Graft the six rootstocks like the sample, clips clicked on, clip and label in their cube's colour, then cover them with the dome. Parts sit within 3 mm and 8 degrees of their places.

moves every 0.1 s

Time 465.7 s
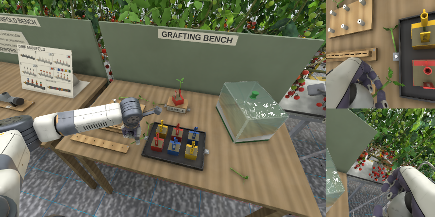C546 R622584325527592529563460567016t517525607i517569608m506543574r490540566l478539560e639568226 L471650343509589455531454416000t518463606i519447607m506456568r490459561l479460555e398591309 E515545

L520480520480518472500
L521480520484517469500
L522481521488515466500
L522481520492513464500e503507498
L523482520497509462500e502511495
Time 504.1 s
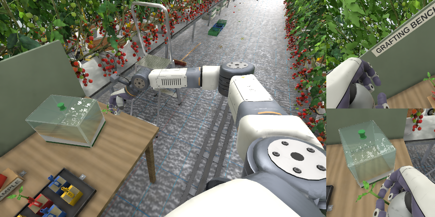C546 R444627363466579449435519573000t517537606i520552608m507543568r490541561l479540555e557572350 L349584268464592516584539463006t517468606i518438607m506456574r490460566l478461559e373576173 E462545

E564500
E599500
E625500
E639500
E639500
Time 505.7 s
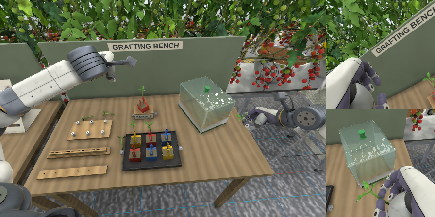C546 R582626348439579501526519595000t517537606i520552608m507543568r490541561l479540555e632571247 L451584377494592539515539409006t517468606i518438607m506456574r490460566l478461559e384576304 E519545

R487491503502500504500
R476494505503499508500
R461500508505499512500
R449504511505499515500
R440510512506499516500e485521520
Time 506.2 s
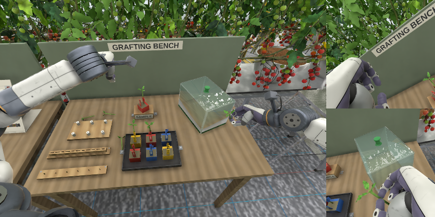C546 R565624352426567505522517596000t517537606i520552608m507543568r490541561l479540555e630576250 L451584377494592539515539409006t517468606i518438607m506456574r490460566l478461559e384576305 E519545

R437512513506499516500
R437515513506499515500
R437516513506499515500
R437517513506499514500e470532524
R438518513506499514500e466534523
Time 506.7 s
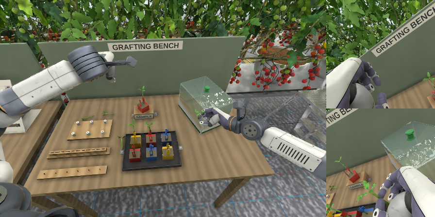C546 R535631358412547509516512598000t517537606i520552608m507543568r490541561l479540555e619589261 L451584377494592539515539409006t517468606i518438607m506456574r490460566l478461559e384576305 E519545

R437520513506499515500
R438522513505499515500
R443524512505499515500
R449526511505499514500
R464526507505500511500
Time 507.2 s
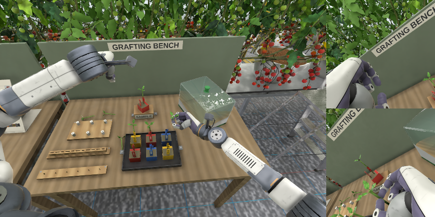C546 R507640364403524509511507599000t517537606i520552608m507543568r490541561l479540555e593615264 L451584377494592539515539409006t517468606i518438607m506456574r490460566l478461559e384576305 E519545

R476523505504500508500
R488519502502500505500
R494514501
R499508500
hold
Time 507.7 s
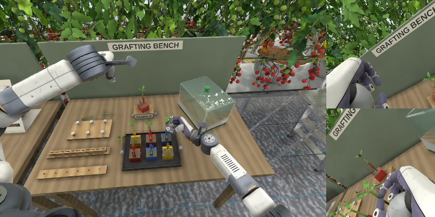C546 R502647365402518509511505599000t517537606i520552608m507543568r490541561l479540555e576626261 L451584377494592539515539409006t517468606i518438607m506456574r490460566l478461559e384576304 E519545

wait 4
R500500502
hold
hold
R500500500
hold
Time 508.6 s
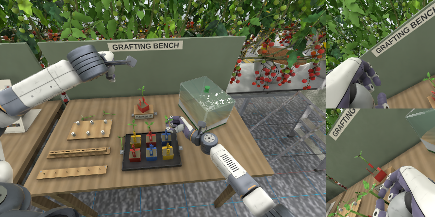C546 R502647365402518510511505599000t517537606i520552608m507543568r490541561l479540555e575626261 L451584377494592539515539409006t517468606i518438607m506456574r490460566l478461559e384576304 E519545

hold
R499500499499500500500
R498501498497501499500
R498502498
R499502499
R500502500
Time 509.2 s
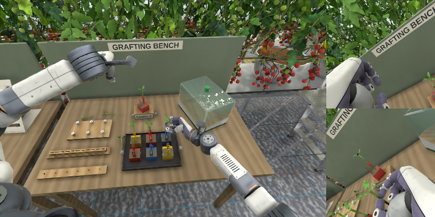C546 R501648365402519510512508599000t517537606i520552608m507543568r490541561l479540555e577625261 L451584377494592539515539409006t517468606i518438607m506456574r490460566l478461559e384576305 E519545

R500502500
R500503500
R500503500
R500504500
R500505500
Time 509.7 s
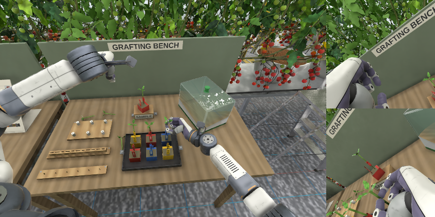C546 R501649365402519510512508599000t517537606i520552608m507543568r490541561l479540555e576626261 L451584377494592539515539409006t517468606i518438607m506456574r490460566l478461559e384576305 E519545

R499506500
R500506500
R500505500
R500504500
hold
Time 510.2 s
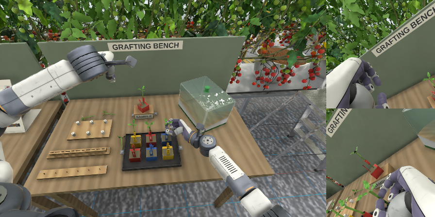C546 R501652365402519510511508599000t517537606i520552608m507543568r490541561l479540555e574627261 L451584377494592539515539409006t517468606i518438607m506456574r490460566l478461559e384576305 E519545

hold
hold
Rt501502500i500499500 Lt500506500i499494500
Rt500501500 Lt498517504i497482503
Rt500499500i500501500 Lt498518511i497475515
Rt500496500i500503499 Lt498523517i498466516
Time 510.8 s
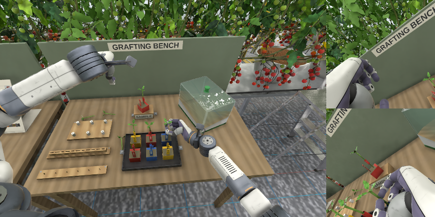C546 R501652365402519510512508599000t517536606i519553608m507543568r490541561l479540555e574627261 L451584377494592539515539409029t516482611i515421614m506456574r490460566l478461559e384576305 E519545

Rt500494500i500505499 Lt499528512i500475510
Rt500494500i499509500m500500503r500500502l500500502 Lt500524505
Rt500499500i499507500m500500504l500499503 Lt500514500i501496499
Rm500500504r500500502
Ri499501500m500500503r500500502l501499502
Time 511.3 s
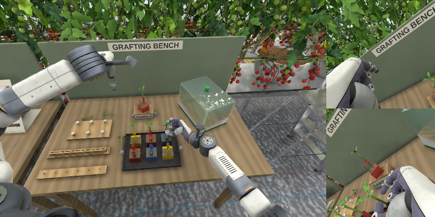C546 R501652365402519510512508599005t517532606i518562607m507543573r490541563l478539558e574627261 L451584377494592539515539409072t515512623i515394624m506456574r490460566l478461559e384576305 E519545

Rr500500502
Rr500500502l500500501
Rl500500501
R502500500r500499501
R512497499 L500497499
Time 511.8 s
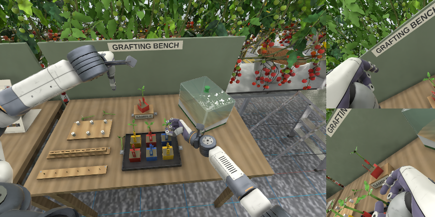C546 R502652365402519510512508599005t517532606i518562608m507543574r490540566l478539560e574627260 L451584377494592539515539409072t515512623i515394623m506456574r490460566l478461559e384576305 E519545

R524493497 L500495498499500500500
R540488496e531494492 L499499495496500500500
R551483494e540490489 L499509492491501499500
R559478491499502495500 L497526487487501498500
R559475487498505490500 L496539482485502498500
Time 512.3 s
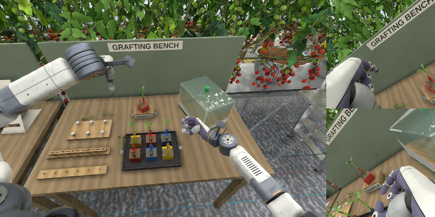C546 R520646363403521511513508599005t517532606i518562608m507543574r490540566l478539560e589623256 L451587373496595530514530406072t515512623i515394623m506456574r490460566l478461559e383575304 E519545

R548477487498506488500 L496540482487502499500
R535481488498506490500 L496534485489501499500
R525484490498505491500 L497528489492501499500
R525485491498505491500 L497527490492501499500
R527484489498505491500e529469491 L497529489492501499500
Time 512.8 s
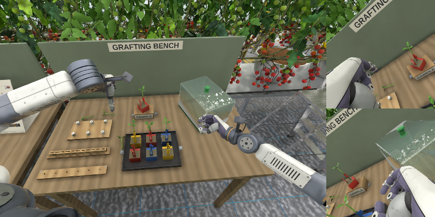C546 R540637357410540520525507597005t517532606i518562608m507543574r490540566l478539560e615602254 L449605365498599511512511401072t515512623i515394623m506456574r490460566l478461559e380575298 E519545

R529482486498505490500e518494476 L498533487491501499500
R531480485498506489500e512506470 L497535486491501499500
R536477484498508487500 L497539485490501499500
R543473481497509484500 L496548483488501499500
R549469478496510481500 L496557480486501498500
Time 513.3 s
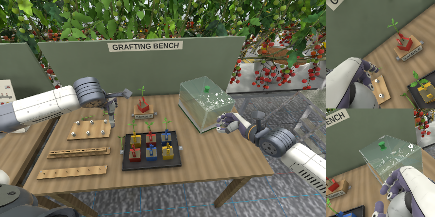C546 R558627349424559528538505593005t517532606i518562608m507543574r490540566l478539560e624600241 L448625357500600494511494401072t515512623i515394623m506456574r490460566l478461559e377576295 E519545

R553466476496511480500 L495562478485502498500
R553464475497511479500 L495562478485502498500
R552465475497511480500 L496560480485502498500
R552465475496511480500e518464477 L497556484486501498500e505514500
R551467475495511479500 L497546489489501499500
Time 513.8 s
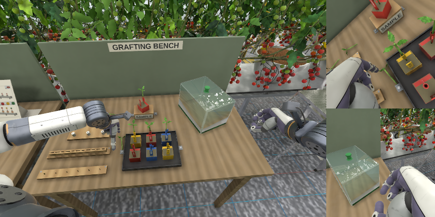C546 R584611337454581536555494584005t517532606i518562608m507543574r490540566l478539560e634585228 L446653347503595470508470405072t515512623i515394623m506456574r490460566l478461559e378582292 E519545

R551466475495511479500 L498535493493501499500
R551466474496511479500 L499525496
R552465474496512478500 L499516498499500500500
R550467474495512477500 L500508499
R549468476495512477500
